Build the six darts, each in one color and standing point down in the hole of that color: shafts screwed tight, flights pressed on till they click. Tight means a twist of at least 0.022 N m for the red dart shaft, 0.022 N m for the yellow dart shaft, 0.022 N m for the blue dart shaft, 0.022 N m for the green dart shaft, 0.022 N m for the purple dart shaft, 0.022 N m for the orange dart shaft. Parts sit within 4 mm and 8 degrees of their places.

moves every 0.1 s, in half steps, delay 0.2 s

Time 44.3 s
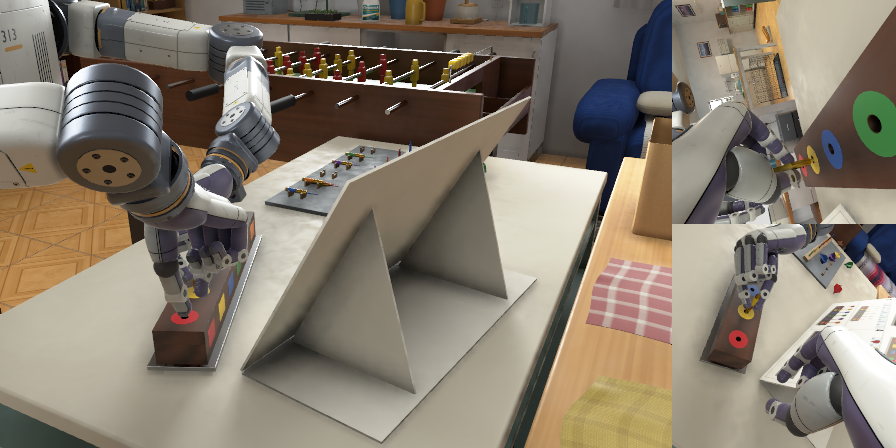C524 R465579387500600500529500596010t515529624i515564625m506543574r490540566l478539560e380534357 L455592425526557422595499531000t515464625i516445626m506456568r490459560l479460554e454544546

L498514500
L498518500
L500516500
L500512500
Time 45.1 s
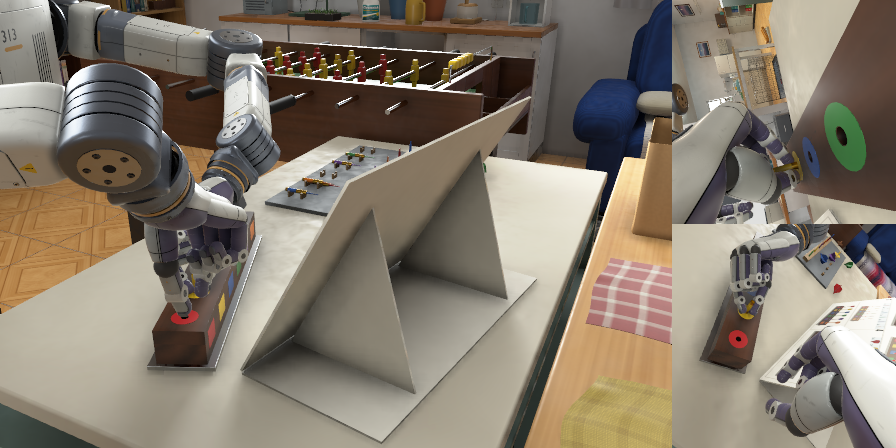C524 R465579387500600500529500596010t515529624i515564625m506543574r490540566l478539560e380534357 L455597426525558422595499531000t515464625i516446626m506456568r490459560l479460554e453547546

Lt500495499i501503499
Lt500498500i500501500
Lt500501500i500499500
Lt500504500i499497500
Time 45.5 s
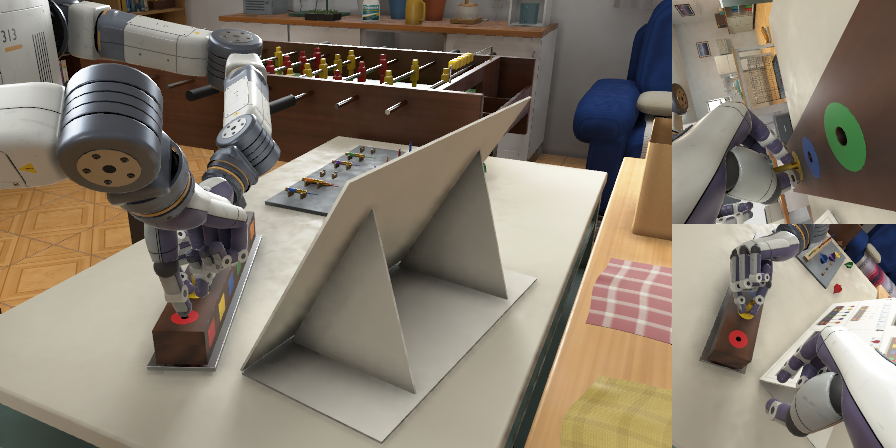C524 R465579387500600500529500596010t515529624i515564625m506543574r490540566l478539560e380534357 L455597426525558422595499531000t515464625i516445626m506456568r490459560l479460554e453547546

Lt500506500i499495500
Lt500508499i499490499m500500502r500500502l500500502
Lt500504500i499492500m500501503l500501504
Lm500501504
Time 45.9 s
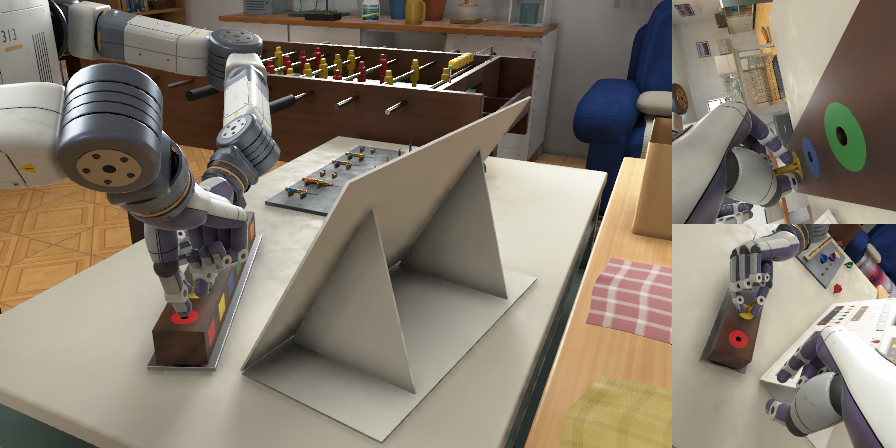C524 R465579387500600500529500596010t515529624i515564625m506543574r490540566l478539560e380534357 L455596426525558422595499531005t515469625i516442626m506456568r490459560l479460554e453547546

Lm500501503r500500502
Lt500499500m500500502r500500502l501500502
Lm500499502r500500502
Lr500500502
hold
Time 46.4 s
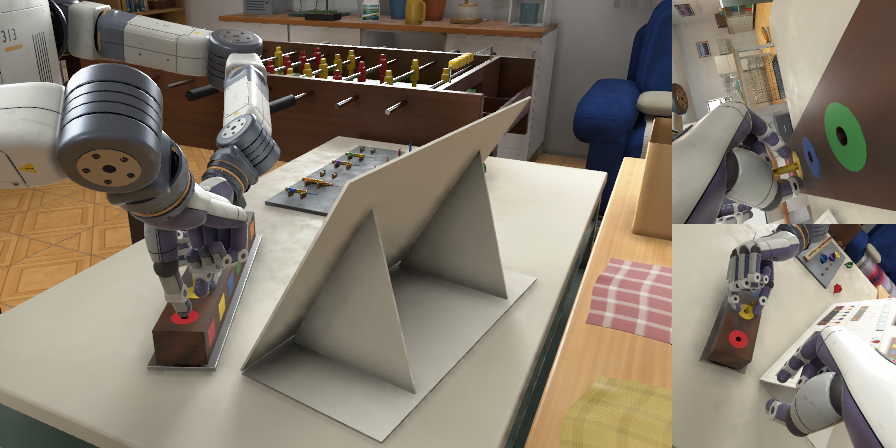C524 R464579387500600500529500596010t515529624i515564625m506543574r490540566l478539560e380534357 L455596426525558422595499531010t515471625i515435626m507457573r490459564l479461559e453547546

L499492504
L498482511r500501501
L495468517
L492460522
L494464520
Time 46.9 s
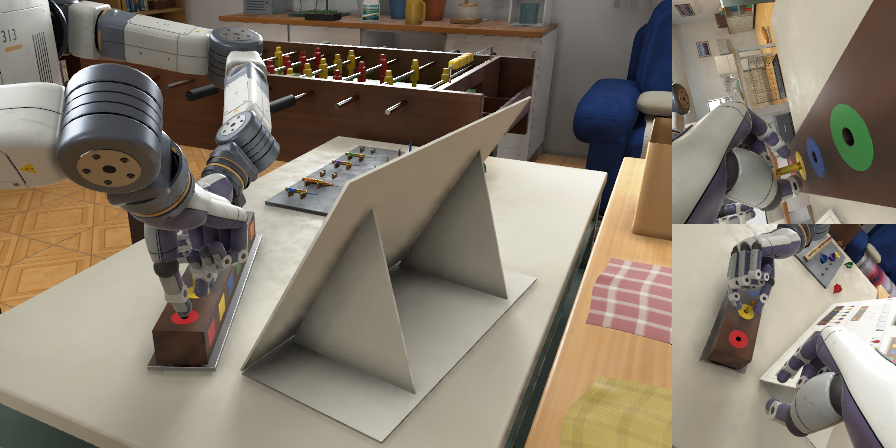C524 R465579387500600500529500596010t515529624i515564625m506543574r490540566l478539560e380534357 L455595427525558422595499531011t515471625i515435626m507456574r490459565l479461560e453546547

L497476513
L497488507
hold
hold
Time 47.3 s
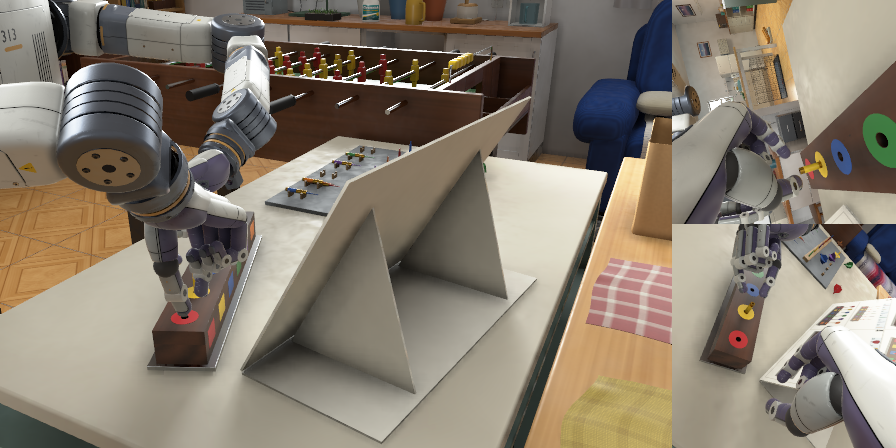C524 R464579387501600500529500596010t515529624i515564625m506543574r490540566l478539560e380534357 L454588430525558422595499531011t515471625i515435626m507456574r490460566l479461560e454541552

hold
R495500507 L502500510500498500500
R489500517 L505500525500494500500
R480500533 L509500551502490502500
R473500548 L511500571502486502500
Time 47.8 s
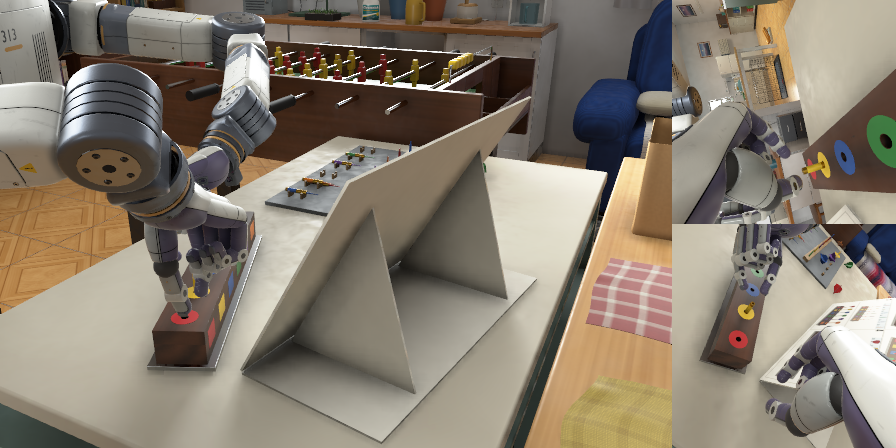C524 R464579388500600500529500596010t515529624i515564625m506543574r490540566l478539560e380534357 L454587431526558423595500531011t515471625i515435626m507456574r490460566l479461560e454540553

R464500563 L516498589504482501500
R456500572500500502500 L519500600504480501500
R453500577 L518498607505478503500
R453500577 L518500607505478503500
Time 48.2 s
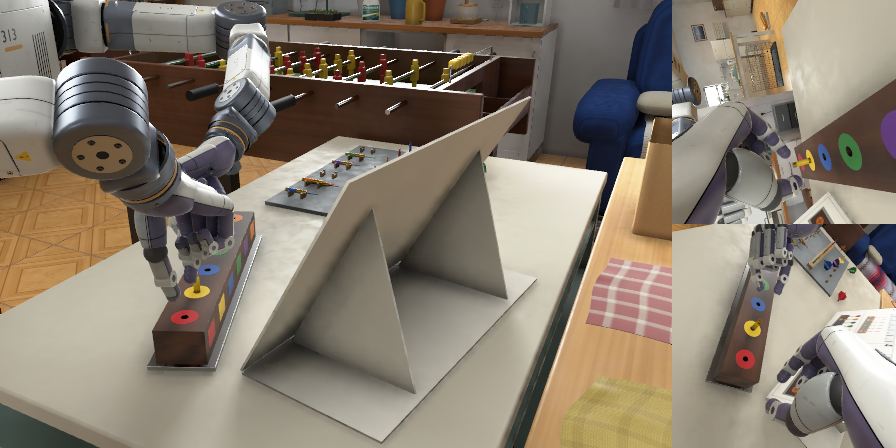C524 R459579397500600500529500596010t515529624i515564625m506543574r490540566l478539560e376533357 L456588445533559426592500540011t515471625i515435626m507456574r490460566l479461560e454536566

R459500570500500500500 L520500606505478503500
R467500556 L520500604505478503500
R478500539 L520500604505478503500
R484500524 L519500602503478504500
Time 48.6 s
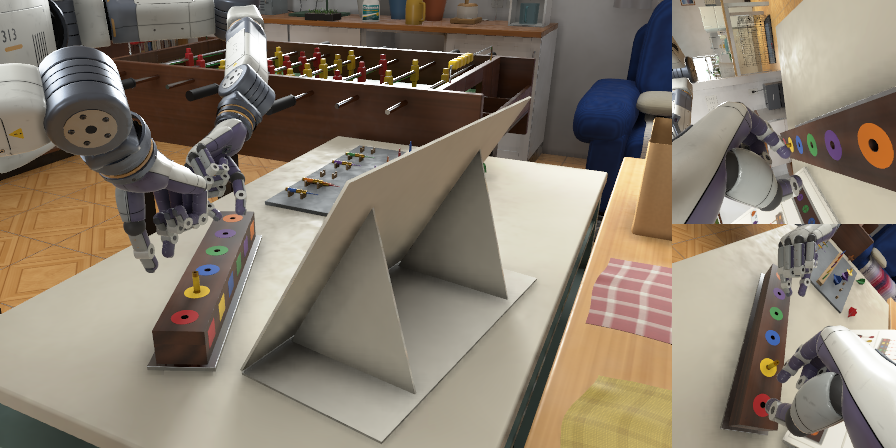C524 R449579412500600500529500596010t515529624i515564625m506543574r490540566l478539560e371533356 L461587467543562434584500554011t515471625i515435626m507456574r490460566l479461560e448529586

R492500510 L519500602503478504500
L520502604505478503500
L520502604505480503500
L520506604503480504500
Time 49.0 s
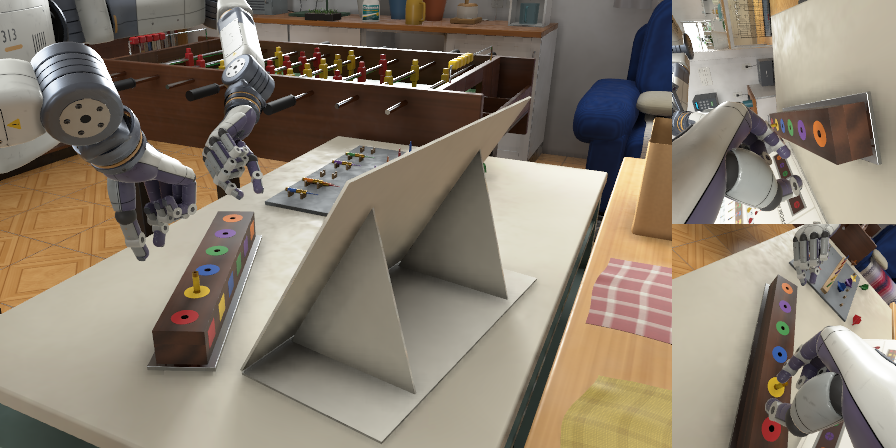C524 R446579418500600500529500596010t515529624i515564625m506543574r490540566l478539560e370532356 L465588490551564443574500567011t515471625i515435626m507456574r490460566l479461560e438525604

L519514602503478505500
L521524600505478505500
L520534598505478503500
L519542594503480504500
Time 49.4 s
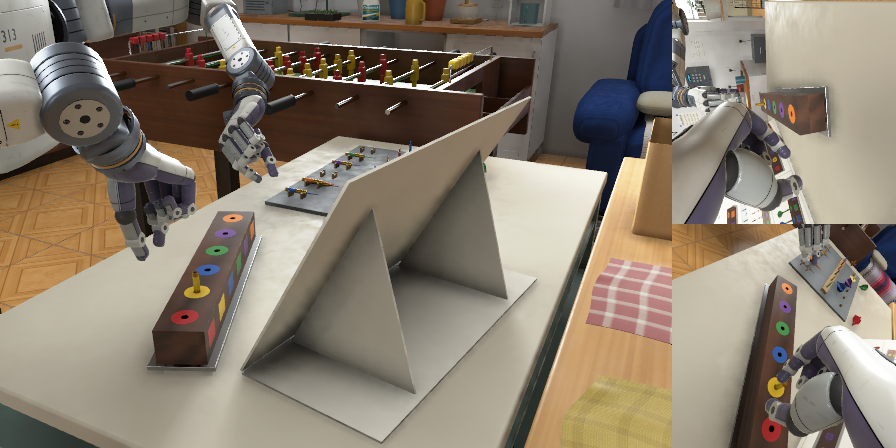C524 R446579418500600500529500596010t515529624i515564625m506543574r490540566l478539560e370532356 L469589512557567453563500578011t515471625i515435626m507456574r490460566l479461560e424525619

L516542587503482504500
L515538574503484504500
L511526555502488502500
L507518535500492502500
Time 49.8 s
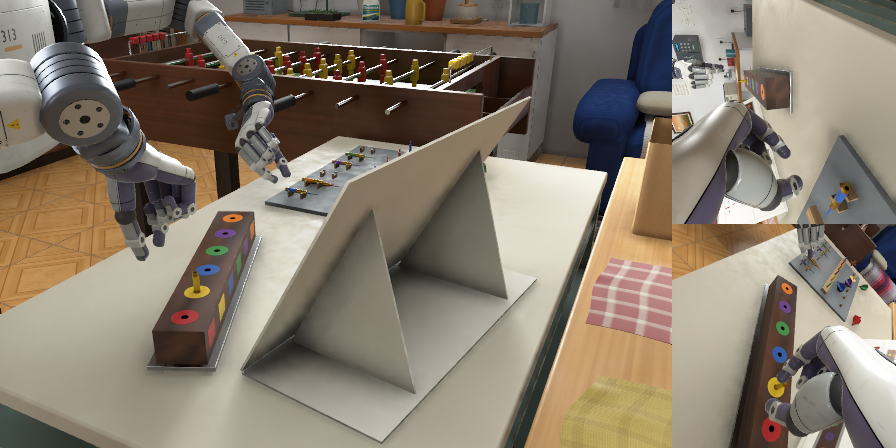C524 R446579418500600500529500596010t515529624i515564625m506543574r490540566l478539560e370532356 L473597532562570463551500586011t515471625i515435626m507456574r490460566l479461560e411529628

L503508516
hold
hold
hold
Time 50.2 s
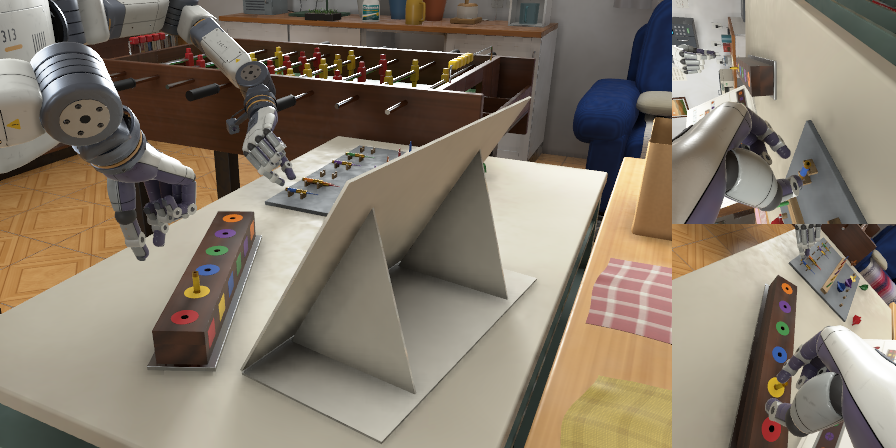C524 R446579418500600500529500596010t515529624i515564625m506543574r490540566l478539560e370532356 L474601540563571467546501589011t515471625i515435626m507456574r490460566l479461560e407531630

L504504497
L509510494502498500500
L515518493
L516520490
L516520490
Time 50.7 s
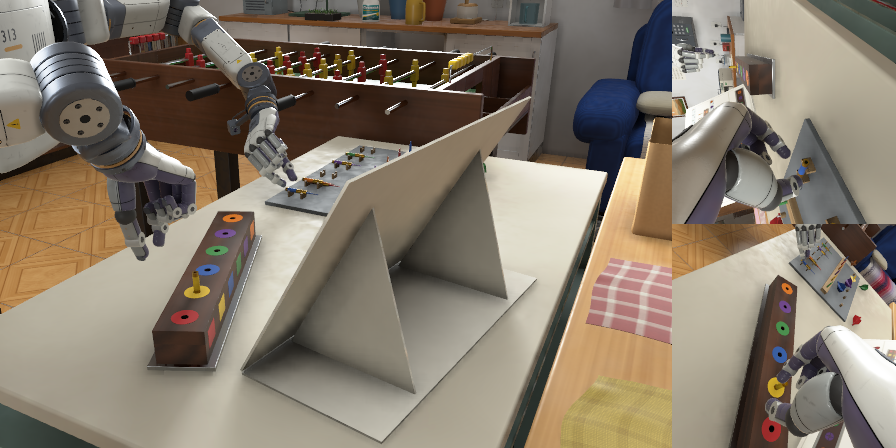C524 R446579418500600500529500596010t515529624i515564625m506543574r490540566l478539560e370532356 L475602540563571468545500589011t515471625i515435626m507456574r490460566l479461560e408532630

L513516493
L509510496
L506504499
hold
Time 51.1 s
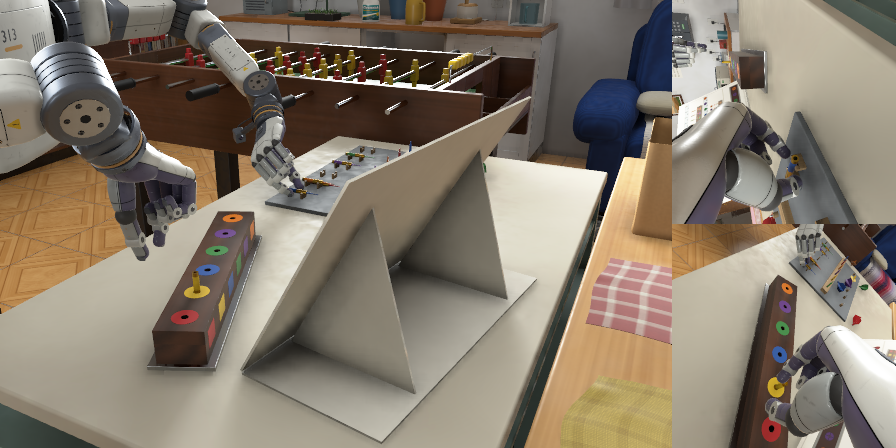C524 R446579418500600500529500596010t515529624i515564625m506543574r490540566l478539560e370532356 L479606538563571468545500589011t515471625i515435626m507456574r490460566l479461560e412533627

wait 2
Lt500494500i500506500
hold
Lt500494500i501506500
Lt500494500i501507500
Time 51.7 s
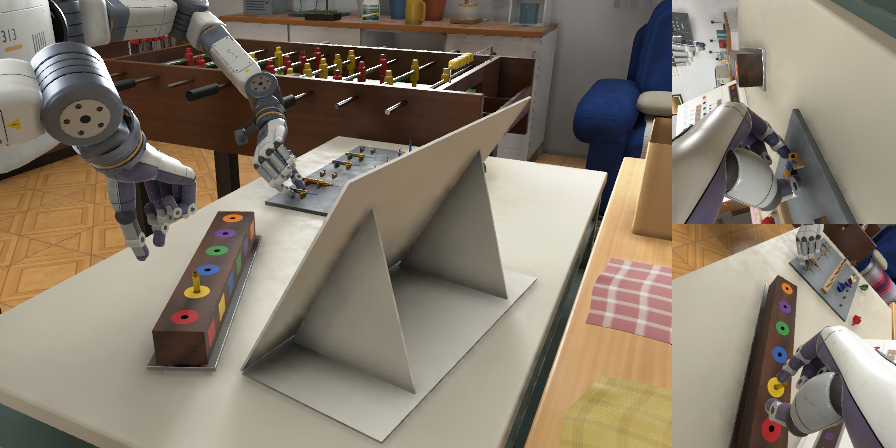C524 R446579418500600500529500596010t515529624i515564625m506543574r490540566l478539560e370532356 L479606538563571468545500589009t515470625i515435626m507456574r490460566l479461560e413534627

Lt500494500i501506500
Lt500494500i501507500
Lt500496499i500504499
Lt501493497i501508497m500500498r500500498l500500498
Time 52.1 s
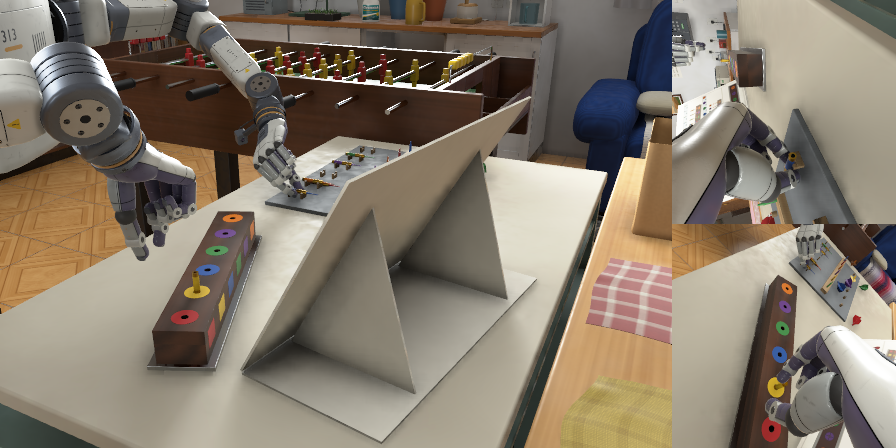C524 R446579418500600500529500596010t515529624i515564625m506543574r490540566l478539560e370532356 L479606538563571468545500589000t515463625i516443626m507456574r490460566l479461560e413534627

L500498498m500500497r500500497l500500497
L500496498t501490497i502510497
L500486500m500500497r500500497l501500497
L500474500
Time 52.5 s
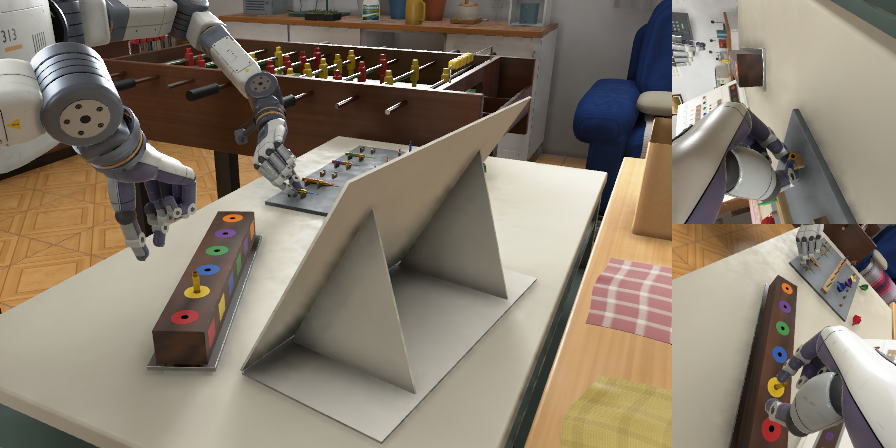C524 R446579418500600500529500596010t515529624i515564625m506543574r490540566l478539560e370532356 L479606538563571468545500589000t515463625i516445626m507456572r490460564l479461558e413534627

L500468500m500500497r500500497l501499498
L500470500
L500478500e498482500
Lm500500498r500499499l500499499
